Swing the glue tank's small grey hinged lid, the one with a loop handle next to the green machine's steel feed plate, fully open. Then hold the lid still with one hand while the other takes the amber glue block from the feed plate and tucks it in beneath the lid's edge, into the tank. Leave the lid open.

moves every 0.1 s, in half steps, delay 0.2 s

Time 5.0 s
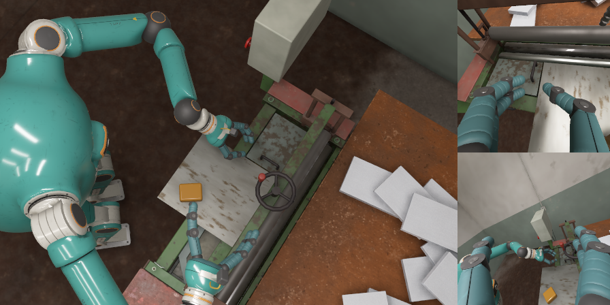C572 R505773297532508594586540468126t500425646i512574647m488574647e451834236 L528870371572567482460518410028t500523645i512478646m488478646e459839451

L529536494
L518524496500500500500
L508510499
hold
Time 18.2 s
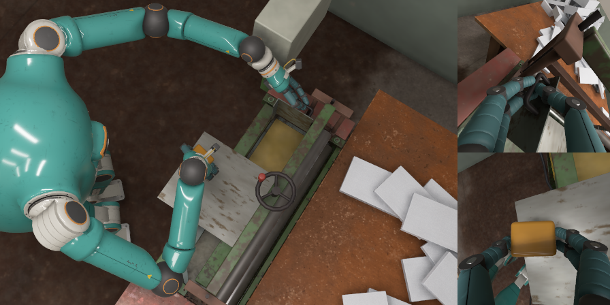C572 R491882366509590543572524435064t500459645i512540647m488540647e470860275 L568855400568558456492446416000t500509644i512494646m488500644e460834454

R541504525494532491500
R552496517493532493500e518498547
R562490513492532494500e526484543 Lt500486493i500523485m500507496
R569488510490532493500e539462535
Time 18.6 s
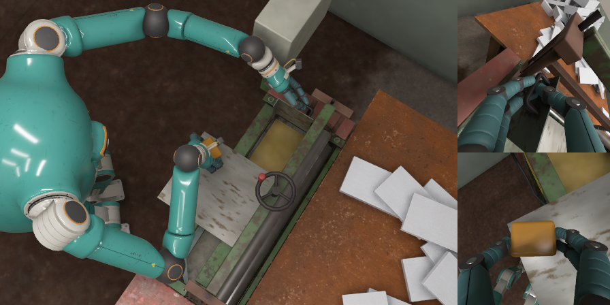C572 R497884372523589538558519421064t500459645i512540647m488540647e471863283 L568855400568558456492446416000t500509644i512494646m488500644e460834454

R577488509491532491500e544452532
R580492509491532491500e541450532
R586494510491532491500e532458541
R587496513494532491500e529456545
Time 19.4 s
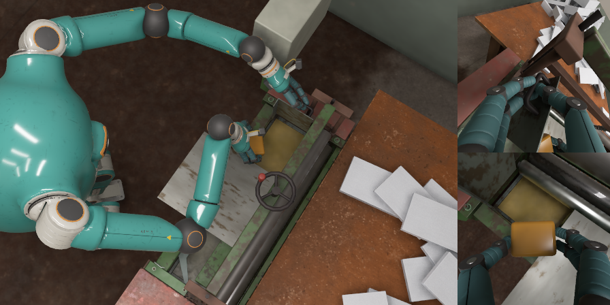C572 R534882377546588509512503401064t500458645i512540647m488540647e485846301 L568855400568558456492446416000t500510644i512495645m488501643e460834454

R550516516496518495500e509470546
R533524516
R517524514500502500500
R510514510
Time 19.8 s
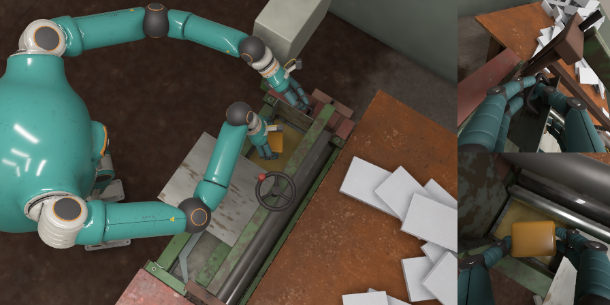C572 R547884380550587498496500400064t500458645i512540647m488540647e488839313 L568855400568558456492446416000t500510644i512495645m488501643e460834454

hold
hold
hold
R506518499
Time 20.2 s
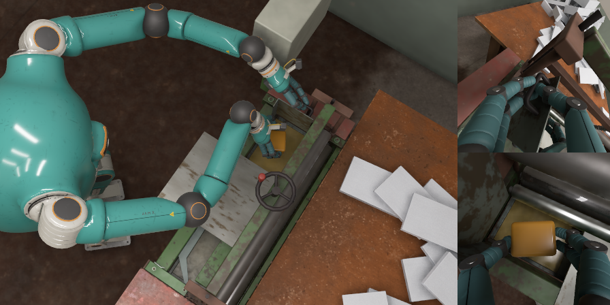C572 R550887382550587497495500400064t500458645i512540647m488540647e488839317 L568855400568558456492446416000t500510644i512495645m488501643e460834454

R510536500
R510550500
R510554500501500498500e497506508
R508552499e497504508
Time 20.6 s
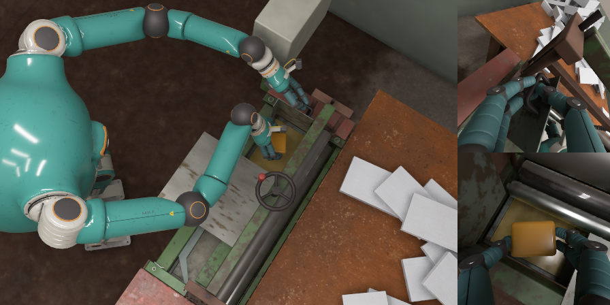C572 R551891382549587497495500400064t500458645i512540647m488540647e487840318 L568855400568558456492446416000t500510644i512495645m488501643e460834454

R506540499
R500528503
R500518503
hold
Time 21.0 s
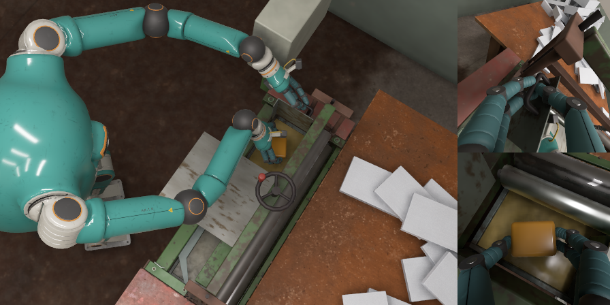C572 R553902382550587498495500400064t500459645i512540647m488540647e486842319 L568855400568558456492446416000t500510644i512495645m488501643e460834454

R501506498
hold
hold
Rt500518497i500485498m500485498
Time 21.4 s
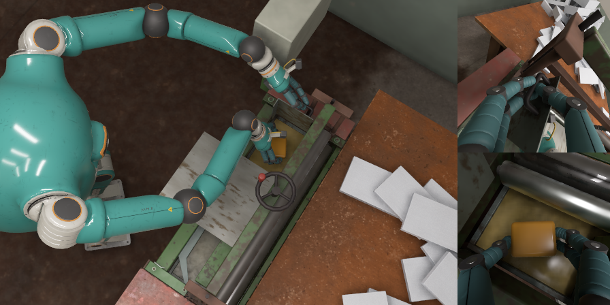C572 R553904382550586498495501400064t500459645i512540647m488540647e485843320 L568855400568558456492446416000t500510644i512495645m488501643e460834454

Rt500506500i500495500m500495500
Rt500499500i500501500m500501500
Rt500498500i500502500m500502500 Lt500488495i500522486m500504498
Rt500497500i500503500m500503500 Lt500492498i500518489m500501500
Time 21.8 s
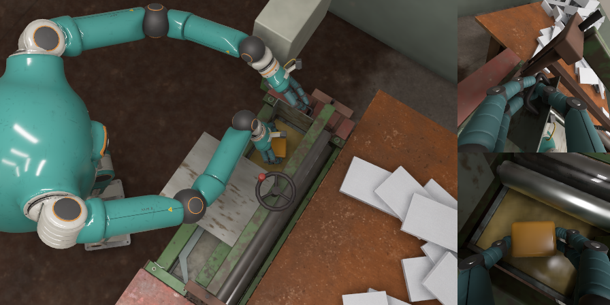C572 R553904382550586498495501400066t500458645i512541647m488540647e485843320 L568855400568558456492446416000t500510644i512495645m488501643e460834454

Rt500496500i500504500m500504500
Rt500492500i500507500m500510500 Lt500490497i500519489m500502499
Rt500494500m500511500 Lt500488495i500520488m500505498
Rt500497500m500511500 Lt500486494i500522487m500507497
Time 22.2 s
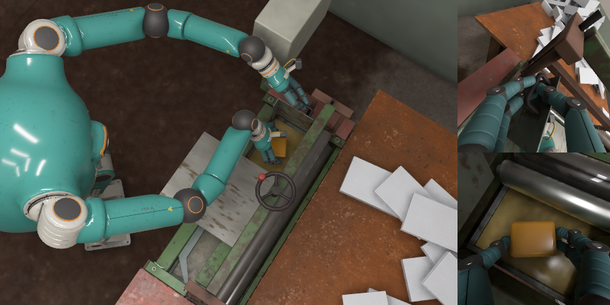C572 R553904382550586498495500400072t500454645i512544647m488542646e485843320 L568855400568558456492446416000t500511644i512495645m488500644e460834454

Rm500508500 Lt500485493i500522486m500507496
R498502499i500501500m500506500
R496488499
R494470498m500501500
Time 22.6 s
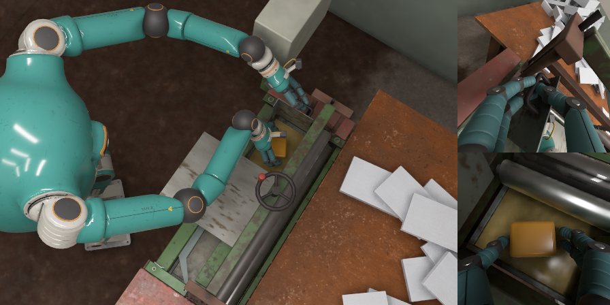C572 R553904382550587498495500400084t500449645i512549647m488552646e485843321 L568855400568558456492446416000t500510644i512495645m488500644e460834454

R493448500m500497500
R487438501m500495500
R474430496500498500500
R457428488500494500500
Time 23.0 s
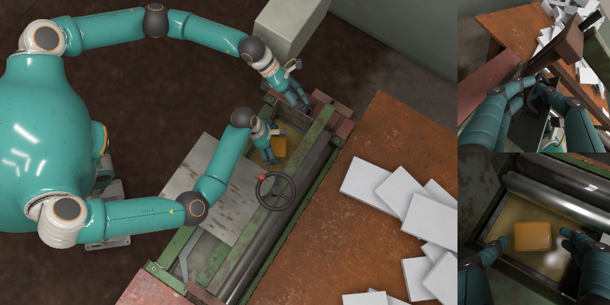C572 R551896382550586498495500400085t500450645i512549647m488553646e487841318 L568855400568558456492446416000t500510644i512495645m488500644e460834454

R442438478500490500500
R430450474499486502500
R427458472499486502500
R427458472499486502500e500500448
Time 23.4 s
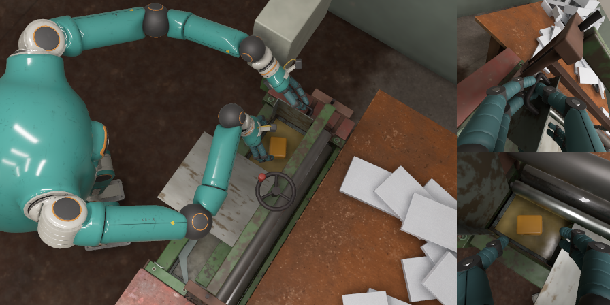C572 R540882379551586501501501400083t500450645i512549647m488550646e489837309 L568855400568558456492446416000t500510644i512495645m488500644e460834454

R433462474499486502500
R440468477499488502500e503484462
R456474483500492500500e505470469
R468482487500494500500e504476478
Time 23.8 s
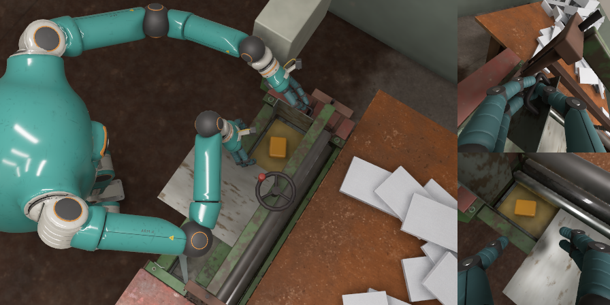C572 R525873373550586506512500401083t500450645i512549647m488550646e490836297 L568855400568558456492446416000t500510644i512495645m488500644e460834454

R483492493499496502500
R494498498
hold
hold
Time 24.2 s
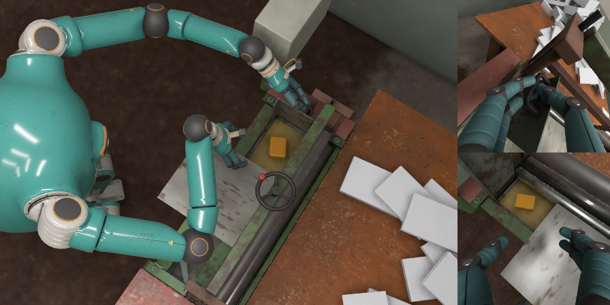C572 R519869370550586508516500401083t500450645i512549647m488550646e490832292 L568855400568558456492446416000t500510644i512495645m488500644e460834454

R502500501 L503502502t500493497i500512494m500503499
L502502504t500501500i500501500m500501500
L504502505t500501500i500499500m500498500
L504502505t500502500i500497500m500497500
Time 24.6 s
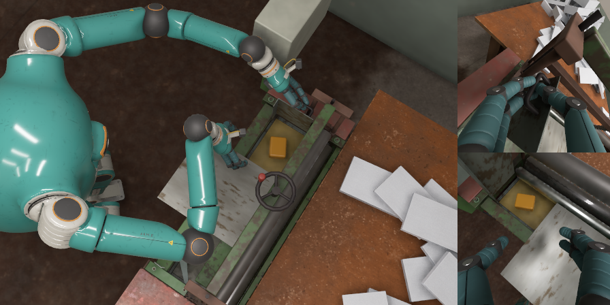C572 R519869371550586508516500401083t500450645i512549647m488550646e490832293 L568855400568558456491446416000t500511644i512494646m488500644e460834454

L504502505t500502500i500496500m500496500
L504502505t500507500i500489500m500486501
L504500505t500510501i500489501m500483502
L504500505t500510501m500486502
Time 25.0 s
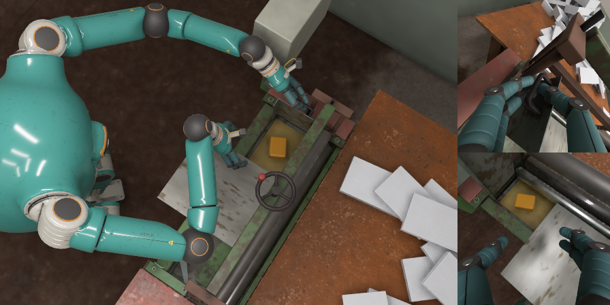C572 R519869371550587508516500401083t500450645i512549647m488550646e490832293 L568856401568559456492447416004t500515645i512491646m488497644e460834454

Lt500507500
Lt500499500i500497500
L496494499504500498500t500496500m500498501
L490490503509500494500i500499500
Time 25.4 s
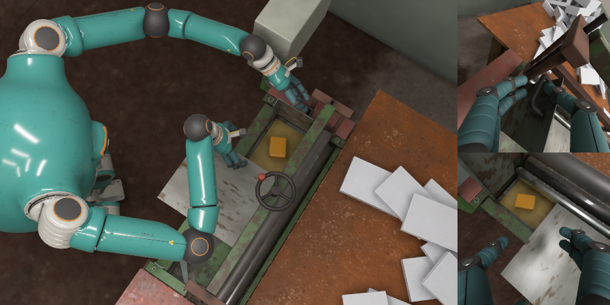C572 R519869371550587508516500401083t500450645i512549647m488550646e490832293 L569856402568559456492447416027t500526645i512482647m488482646e460834454

L486484509514500491500
L479478512517500487500
L462468515519500487500
L442460515518500488500
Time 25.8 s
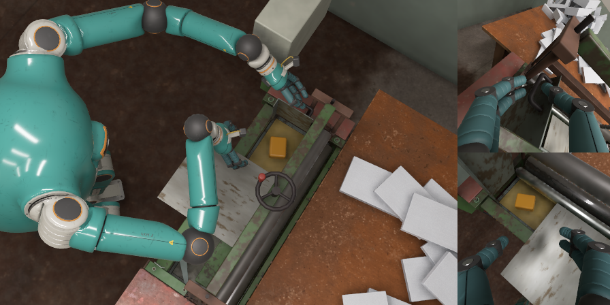C572 R519869371550587508516500401083t500450645i512549647m488550646e490832293 L566853403571558461489454412024t500521645i512480647m488480647e459833457

L423458511510500493500
L415460505505500496500
L420464504
L433470504
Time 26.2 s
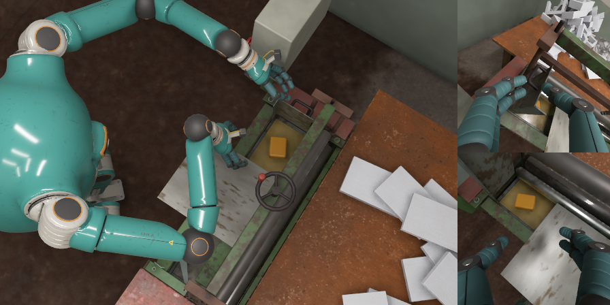C572 R519869371549587508516500401083t500450645i512549647m488550646e490832293 L553845406576557467487464408024t500521645i512480647m488480647e453832467

L447476501502502501500
L460484501
L479490502500500500500
L494498501
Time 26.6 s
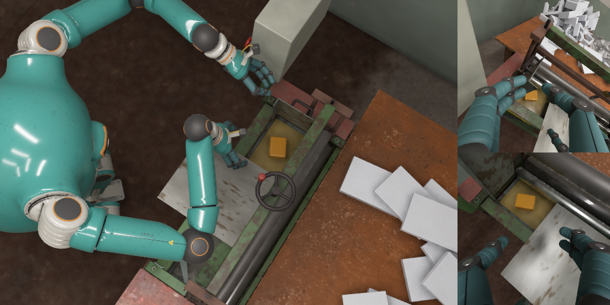C572 R519869371549587508516500401083t500450645i512549647m488550646e490832293 L539838406576557468486466407024t500521645i512480647m488480647e446830476

hold
hold
hold
hold
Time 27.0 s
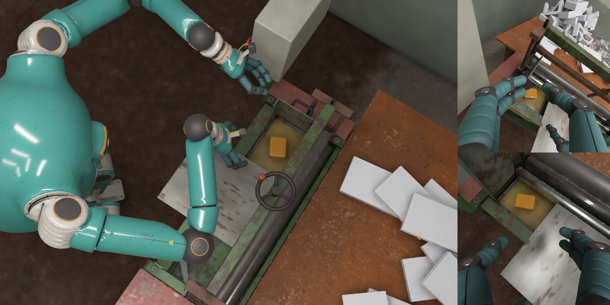C572 R519869371549587508516500401083t500450645i512549647m488550646e490832293 L538838407576557468486466407024t500521645i512480647m488480647e445830477

hold
hold
hold
hold
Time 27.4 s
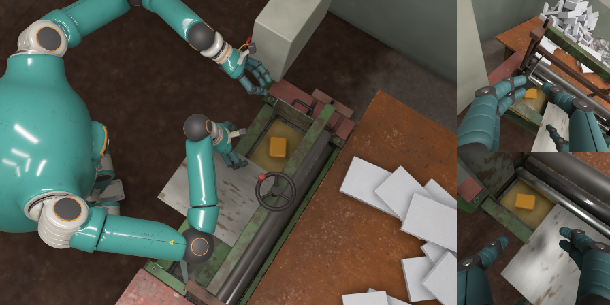C572 R519869371550587508516500401083t500450645i512549647m488550646e490832293 L538838407576557468486466407024t500521645i512480647m488480647e445829477

hold
hold
hold
hold
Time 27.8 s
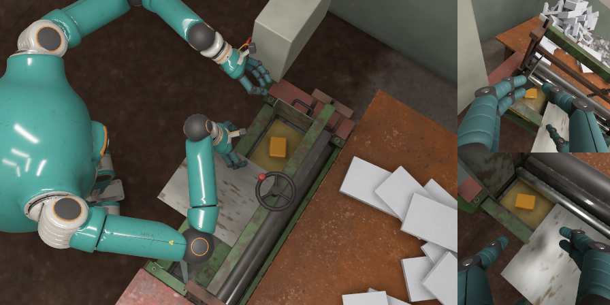C572 R519869371550587508516500401083t500450645i512549647m488550646e490832293 L538838407576557468486466407024t500521645i512480647m488480647e445829477

hold
hold
hold
hold
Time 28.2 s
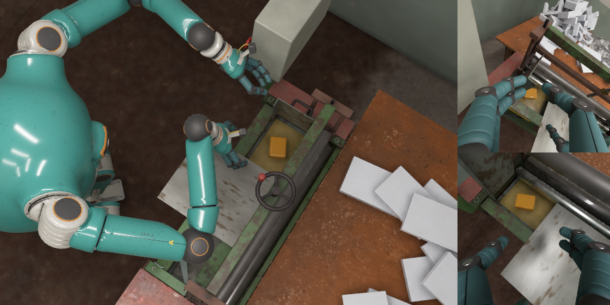C572 R519869371550587508516500401083t500450645i512549647m488550646e490832293 L538838407576557468486466407024t500521645i512480647m488480647e445829477

done
